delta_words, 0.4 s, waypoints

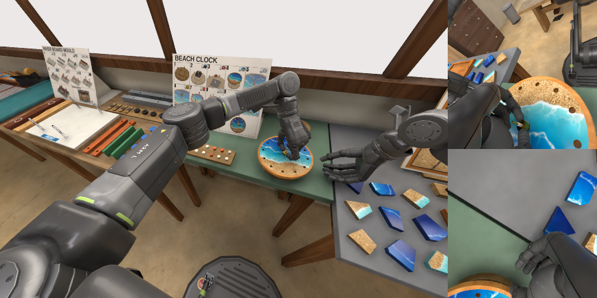R 305 421 285, -75 56 36, 50 83 -24, 21, tips 15 29 124, 21 65 126, 4 65 126, -12 65 122, -27 67 109. L 186 423 330, 0 100 0, -39 0 92, 5, tips 17 -33 107, 18 -60 108, 6 -45 63, -10 -43 56, -22 -42 51. Base. Camera 1251, -5 76 65, 100 7 0

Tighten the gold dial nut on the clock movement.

R right 0 tipaway 0 open 1t500500500i500500500m500500500r500500500l500500500 L right 0 tipaway 0 open 5t500503500i500497500m500500502r500501501l500500501 B500500500
